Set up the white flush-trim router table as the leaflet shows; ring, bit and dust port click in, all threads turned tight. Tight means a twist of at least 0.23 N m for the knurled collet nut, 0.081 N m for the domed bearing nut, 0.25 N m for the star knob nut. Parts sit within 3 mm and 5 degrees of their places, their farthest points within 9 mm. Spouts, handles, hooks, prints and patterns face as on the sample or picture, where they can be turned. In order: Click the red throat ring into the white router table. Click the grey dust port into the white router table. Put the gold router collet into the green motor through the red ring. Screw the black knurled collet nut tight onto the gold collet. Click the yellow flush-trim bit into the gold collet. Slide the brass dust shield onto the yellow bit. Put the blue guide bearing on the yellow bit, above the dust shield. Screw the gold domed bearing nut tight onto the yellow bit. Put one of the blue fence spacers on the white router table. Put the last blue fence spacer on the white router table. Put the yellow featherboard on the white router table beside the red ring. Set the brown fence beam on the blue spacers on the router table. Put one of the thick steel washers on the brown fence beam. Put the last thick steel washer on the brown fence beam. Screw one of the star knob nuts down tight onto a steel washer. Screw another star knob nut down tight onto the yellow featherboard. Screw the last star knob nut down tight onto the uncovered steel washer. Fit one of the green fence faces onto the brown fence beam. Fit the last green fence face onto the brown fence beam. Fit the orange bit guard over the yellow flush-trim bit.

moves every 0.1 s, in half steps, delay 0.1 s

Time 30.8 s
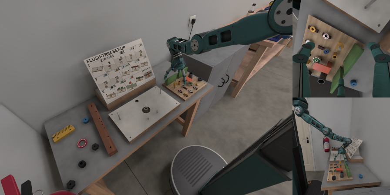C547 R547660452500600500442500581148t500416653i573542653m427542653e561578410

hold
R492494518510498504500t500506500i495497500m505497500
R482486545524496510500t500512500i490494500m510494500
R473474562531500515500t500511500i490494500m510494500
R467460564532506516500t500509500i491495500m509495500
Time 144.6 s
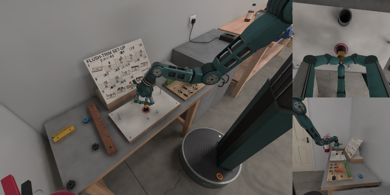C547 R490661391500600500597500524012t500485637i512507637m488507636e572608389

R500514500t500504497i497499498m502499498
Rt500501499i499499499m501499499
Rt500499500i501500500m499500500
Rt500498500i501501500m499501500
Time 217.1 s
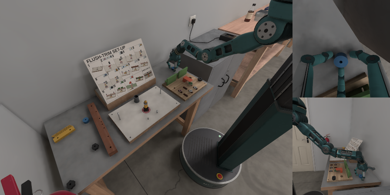C547 R554682513499600500587501451049t500467652i528516653m471517652e593614443

hold
Rt500505500i495497500m504498500
Rt500505500i495497500m504498500
Rt500505500i495497500m504498500
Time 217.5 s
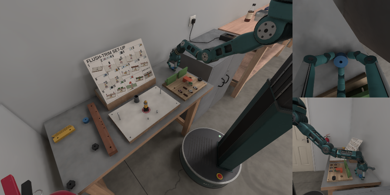C547 R554682513499600500587501451037t500474652i522513653m476514652e593614443

Rt500505500i495497500m504498500
Rt500505500i495497500m504498500
Rt500502499i496498498m503498499
Rt500508496i488493494m511494495
Rt500514493i481489489m518490490
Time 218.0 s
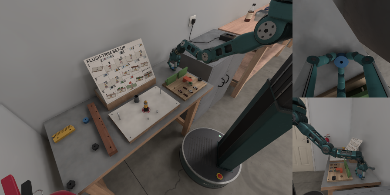C547 R554682513499600500587501451032t500476652i520511653m478513652e593614443

Rt500516492i480488488m520488489
Rt500515493
Ri480489489
hold
hold
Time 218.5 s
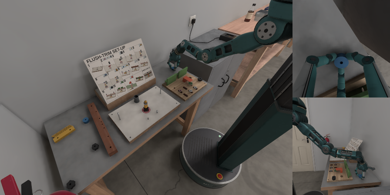C547 R554682513499600500587501451030t500477651i519511652m479512652e593614443

R498484499
R497466495500498500500
R488450480500494500500
R482442459500490500500
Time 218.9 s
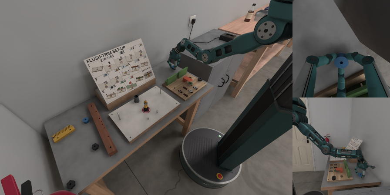C547 R552674510499600501589501454030t500477651i519511652m479512652e593615441

R471444434498484499500
R464450418498480499500
R461452413498478499500
R461454410500476500500
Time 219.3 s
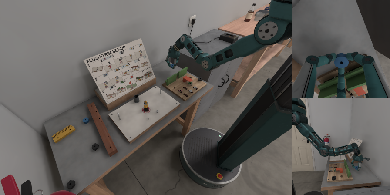C547 R546664495500600500594500465030t500477651i519511652m479512652e592622432

R461454410500476500500
R461454410498478499500
R459454411497478500500
R458456410497476500500
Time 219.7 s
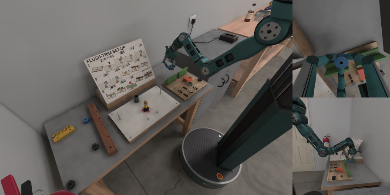C547 R536653474499600501599501483030t500477651i519511652m479512652e589626424

R458466407498476499500
R456478403498476499500
R456490403498476499500
R456498403499474502500
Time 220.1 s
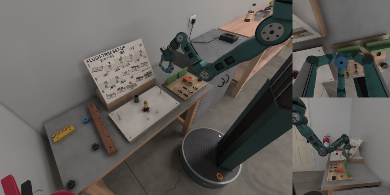C547 R528649456500600501600500499030t500477651i519511652m479512652e585628417

R457502402499474502500
R457504402497476500500
R459504409498478499500
R463508420500480500500
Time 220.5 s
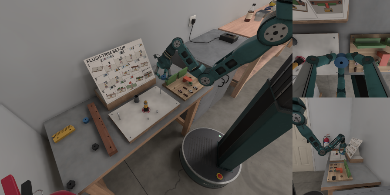C547 R518650434500600500598500519030t500477651i519511652m479512652e582630408

R475516445499486502500
R488522471499492502500
R495516491
hold
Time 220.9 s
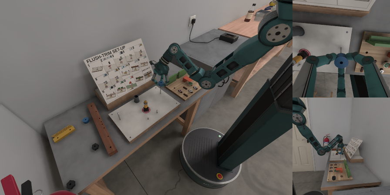C547 R516654428500600500597500524030t500477651i519511652m479512652e582631405

hold
hold
R500510500
R499518502497500500500
R500520500
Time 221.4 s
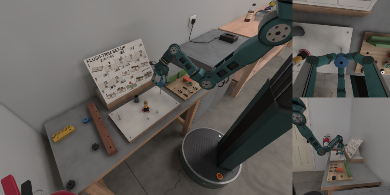C547 R516655428500600499597501524030t500477651i519511652m479512652e582631404

R500516500
hold
R500502500
hold
